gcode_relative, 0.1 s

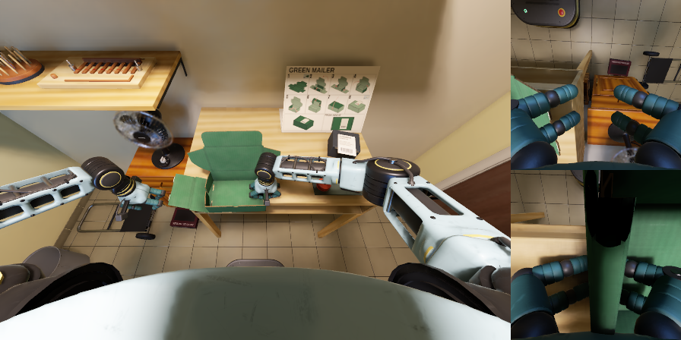R 414 -39 855, 0 -2 -100, -4 100 -2, 10, tips 19 -10 109, 19 16 108, -19 14 109, -19 -11 109. L 341 378 935, 1 -2 -100, -3 100 -2, 36, tips 19 26 110, 19 -26 111, -19 -26 111, -19 26 111. Base. Head 0 58. Camera 120 1 1524, 53 0 -85, 0 -100 0

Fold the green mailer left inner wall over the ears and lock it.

T1 G91 G1 X0.1 Y-0.7 Z-2.1 A0.0 B0.0 C0.0 S7.8
T1 M100 (thumb) 0.0 1.8 0.0
T1 M100 (ring) 0.0 1.5 0.0
T2 G91 G1 X0.0 Y0.0 Z0.0 A0.0 B0.0 C0.0 S35.7
